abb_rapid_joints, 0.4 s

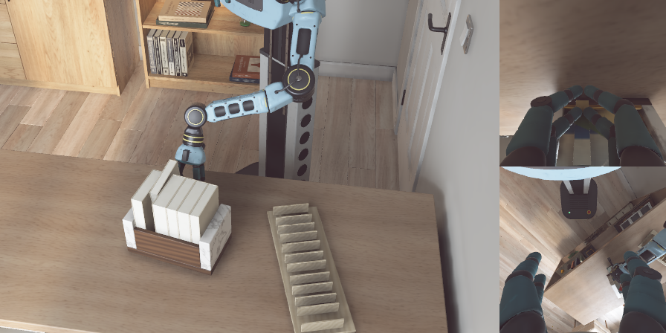R joints 125 10 -80 101 127 -97 7, 283 45 506, 0 0 -100, 0 100 0, 112, tips 19 -66 131, 19 66 131, -19 66 131, -19 -66 131. L joints 37 36 -58 80 -157 69 163, 567 274 62, 41 23 -88, -48 87 0, 1, tips 18 9 131, 19 -8 131, -19 -9 131, -19 9 131. Torso joints 805. Base. Camera 1308 1411 1299, -50 -57 -65, -76 65 0
T_ROB_R: MoveAbsJ [124.6,9.9,-79.9,101.4,126.9,-97.2,7.0], vmax, fine, tool0;
T_ROB_R: g_MoveTo 111.7;
T_ROB_R: Set_thumb [18.6,-65.8,131.2];
T_ROB_R: Set_index [18.6,65.7,131.2];
T_ROB_R: Set_middle [-18.6,65.7,131.2];
T_ROB_R: Set_ring [-18.6,-65.7,131.2];
T_ROB_L: MoveAbsJ [36.9,36.1,-58.1,80.3,-156.7,69.0,162.6], vmax, fine, tool0;
T_ROB_L: g_MoveTo 1.3;
T_ROB_L: Set_thumb [18.4,9.5,130.8];
T_ROB_L: Set_index [18.6,-8.0,130.6];
T_ROB_L: Set_middle [-18.6,-8.7,130.8];
T_ROB_L: Set_ring [-18.6,8.9,130.8];
Set_torso [804.5];
Set_base [0.0,0.0,0.0];

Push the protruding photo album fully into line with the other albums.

T_ROB_L: MoveAbsJ [37.2,35.8,-58.0,79.6,-156.6,68.6,162.3], vmax, fine, tool0;
T_ROB_L: g_MoveTo 5.0;
T_ROB_L: Set_thumb [18.4,10.2,131.2];
T_ROB_L: Set_index [18.6,-10.1,131.5];
T_ROB_L: Set_middle [-18.6,-10.6,131.7];
T_ROB_L: Set_ring [-18.6,10.3,131.7];
Set_base [0.1,-0.2,0.0];
